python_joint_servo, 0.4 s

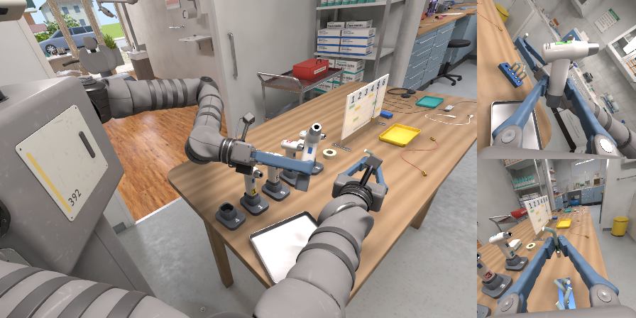R joints 78 21 -102 70 -84 -16 -2, 761 73 995, 64 76 -10, 76 -64 -1, 6. L joints 76 38 -96 132 15 -84 -24, 564 8 1066, 90 -40 -16, -21 -73 65, 32. Camera 417 -403 1392, 1 83 -56, 99 -9 -12
right.servo_j([1.354, 0.365, -1.782, 1.229, -1.470, -0.275, -0.043])
right.gripper.move(0.006)
left.servo_j([1.326, 0.656, -1.683, 2.295, 0.257, -1.471, -0.419])
left.gripper.move(0.032)

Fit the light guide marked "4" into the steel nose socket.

right.servo_j([1.560, 0.548, -1.811, 1.522, -1.121, -0.157, -0.238])
right.gripper.move(0.000)
left.servo_j([1.242, 0.620, -1.573, 2.274, 0.364, -1.547, -0.257])
left.gripper.move(0.022)
